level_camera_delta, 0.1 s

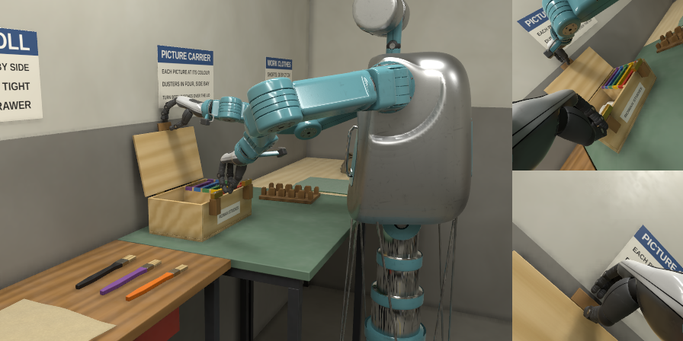R -281 138 1601, -69 64 33, -58 -77 27, 26, tips 15 26 124, 21 68 125, 4 67 125. L -73 303 1356, -17 97 20, 62 26 -74, 0, tips 15 -43 123, 23 -49 125, 4 -48 124. Base. Camera 465, 0 18 98, 100 -1 0

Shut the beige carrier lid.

R499513500t500500500i500499500m500500500 L500500500500500500501t500501500i499501500m500499501
